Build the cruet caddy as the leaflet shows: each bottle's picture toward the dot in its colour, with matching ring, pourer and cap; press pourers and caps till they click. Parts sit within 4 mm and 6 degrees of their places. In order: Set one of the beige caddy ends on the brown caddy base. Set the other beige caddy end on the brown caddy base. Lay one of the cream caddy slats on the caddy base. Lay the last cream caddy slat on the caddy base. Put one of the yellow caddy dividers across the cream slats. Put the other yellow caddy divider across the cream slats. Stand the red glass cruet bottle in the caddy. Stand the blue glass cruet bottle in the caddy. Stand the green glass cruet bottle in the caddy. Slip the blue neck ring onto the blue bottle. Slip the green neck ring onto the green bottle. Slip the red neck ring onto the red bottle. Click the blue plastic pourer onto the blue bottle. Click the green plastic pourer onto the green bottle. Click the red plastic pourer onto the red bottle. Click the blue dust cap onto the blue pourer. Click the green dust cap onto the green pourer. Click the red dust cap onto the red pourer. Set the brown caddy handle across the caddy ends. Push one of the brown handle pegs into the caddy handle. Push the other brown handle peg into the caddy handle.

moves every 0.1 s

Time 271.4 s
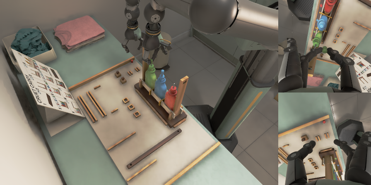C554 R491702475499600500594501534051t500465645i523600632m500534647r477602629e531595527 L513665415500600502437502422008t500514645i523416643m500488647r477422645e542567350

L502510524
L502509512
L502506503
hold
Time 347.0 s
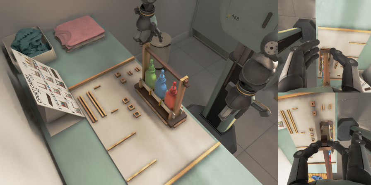C554 R506658435494600501584504554010t500484643i523583643m500512645r477579645e512565505 L580664340499600503419501442029t500524645i523478646m500478646r477478646e635562298

Rt500499500m500501500
hold
Rt500499500
Rt500499500i500499501m500500499
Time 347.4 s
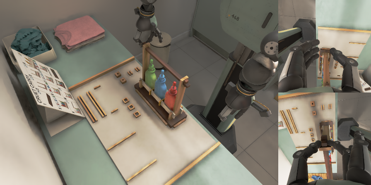C554 R506659435494600501584504554014t500482644i523584643m500514645r477579645e512565504 L580664340499600503419501442029t500524645i523478646m500478646r477478646e635562298

Rt500496500i500503498m500504500r500504498
R502498501t500496500m500505500
R502495501t500497500i500504497r500505498
R501491501t500498501i500506496m500503501r500511493
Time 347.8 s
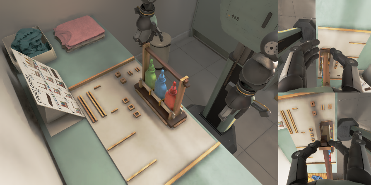C554 R506658435494600501584504554021t500479644i523584643m500518645r477583643e512565505 L580664340500600503419501442029t500524645i523478646m500478646r477478646e635562298

R501484501t500494501i500511492m500506501r500513492
R501477503t500491501i500517488m500510501r500513491
R499475511t500488501m500512501r500511492e511490510
R497476519t500487500m500513500r500508494e515489517
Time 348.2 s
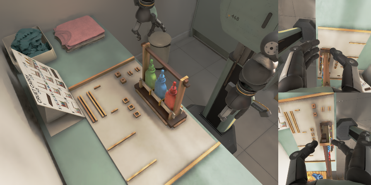C554 R506649437494600501584504554038t500472645i523595636m500527646r477597633e515562508 L580664340500600503419501442029t500524645i523478646m500478646r477478646e635562298

R496482527t500489500i500504497m500511500r500505496e514499523
R495488532t500492500i500504496m500507500e513507527
R495492530r500501499e513505523
R495494524i500504497e513499516
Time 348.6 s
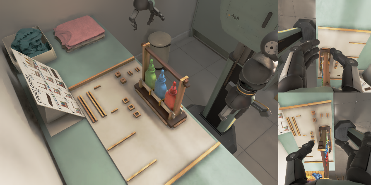C554 R503643451494600500584504555058t500461645i523601631m500537646r477602630e522564520 L580663340499600503419501442029t500524645i523478646m500478646r477478646e635562298

R497496515e510496509
R500496507e506495503
hold
hold
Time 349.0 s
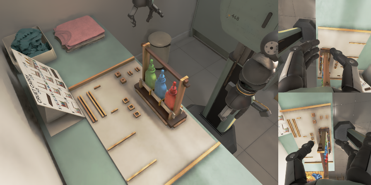C554 R503642454494600501584504555059t500461645i523603629m500537646r477602629e525563523 L580664340499600503419501442029t500524645i523478646m500478646r477478646e635562298

hold
R501499501
hold
hold
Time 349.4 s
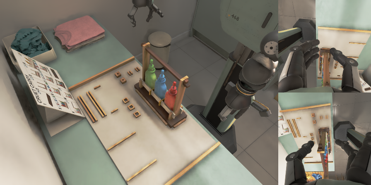C554 R503642454494600501584504555059t500461645i523603629m500537646r477602629e525563523 L580664340500600503419501442029t500524645i523478646m500478646r477478646e635562298

hold
hold
hold
hold
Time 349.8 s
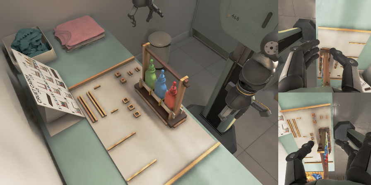C554 R503642454494600501584504554059t500461645i523603629m500537646r477602629e525563523 L580664340499600503419501442029t500524645i523478646m500478646r477478646e635562298

hold
hold
hold
hold
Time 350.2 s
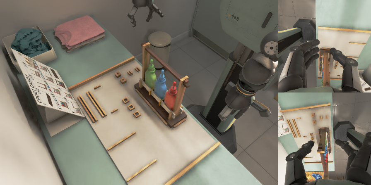C554 R503642454494600501584504554059t500461645i523603629m500537646r477602629e525563523 L580664340500600503419501442029t500524645i523478646m500478646r477478646e635562298

done
